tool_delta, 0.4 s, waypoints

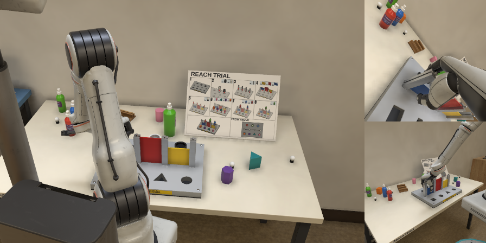R -230 884 1121, 31 95 7, 13 -11 99, 46, tips 21 32 176, 34 100 178, 9 100 178, -14 57 93, -30 56 84. Base. Camera 1736, 1 56 83, 100 -2 0

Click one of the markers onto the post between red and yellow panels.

R496501489500500500501t500499500i500500500m500500500r500500501l500500500 B500500500
